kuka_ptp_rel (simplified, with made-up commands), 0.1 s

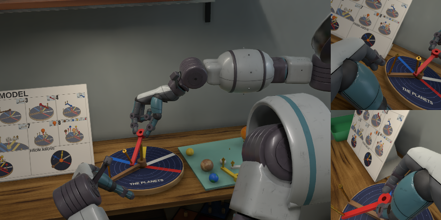R joints 122 3 -88 89 81 -45 56, 626 415 156, -37 38 -85, 73 69 -1, 11, tips 22 35 153, 24 77 155, 9 56 79. L joints 5 24 65 132 82 -74 33, 416 534 104, 47 -63 -62, -82 -57 -6, 119, tips 21 14 152, 30 -130 154, 6 -130 154. Torso joints 335. Base. Camera -573 572 757, 90 -18 -40, -20 -98 -2

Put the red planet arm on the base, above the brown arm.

R: PTP_REL {A1 -1.13, A2 0.43, A3 0.63, A4 -0.20, A5 1.04, A6 0.84, A7 -0.83}
R: GRIP(0.0)
L: PTP_REL {A1 0.01, A2 0.02, A3 -0.04, A4 0.05, A5 -0.06, A6 0.00, A7 0.06}
